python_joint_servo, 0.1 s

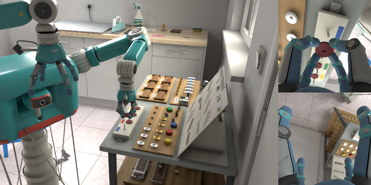R joints 142 42 -101 71 139 -99 -35, 438 -88 1157, 0 0 -100, 0 100 0, 126, tips 0 -73 123, 72 0 123, 0 72 123, -72 0 123. L joints 108 73 -94 119 -72 77 -30, 406 246 902, -1 0 -100, -8 -100 0, 26, tips 0 19 123, 20 0 123, 0 -20 123, -19 0 123. Torso joints 320. Base. Camera 1072 -431 1450, -60 68 -42, 75 67 2
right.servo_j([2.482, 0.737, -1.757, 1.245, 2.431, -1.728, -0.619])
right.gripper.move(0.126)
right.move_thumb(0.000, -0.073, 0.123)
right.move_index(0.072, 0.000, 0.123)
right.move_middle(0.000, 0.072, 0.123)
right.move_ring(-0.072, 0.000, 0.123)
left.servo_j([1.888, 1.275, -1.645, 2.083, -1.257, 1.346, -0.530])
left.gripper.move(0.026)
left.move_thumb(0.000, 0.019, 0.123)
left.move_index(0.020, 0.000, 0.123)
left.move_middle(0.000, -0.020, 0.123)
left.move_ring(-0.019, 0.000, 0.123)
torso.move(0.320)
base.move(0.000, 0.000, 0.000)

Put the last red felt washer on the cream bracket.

left.servo_j([1.891, 1.243, -1.635, 2.078, -1.253, 1.343, -0.500])
left.gripper.move(0.011)
left.move_thumb(0.000, 0.015, 0.122)
left.move_index(0.016, 0.000, 0.121)
left.move_middle(0.000, -0.014, 0.121)
left.move_ring(-0.014, 0.000, 0.121)
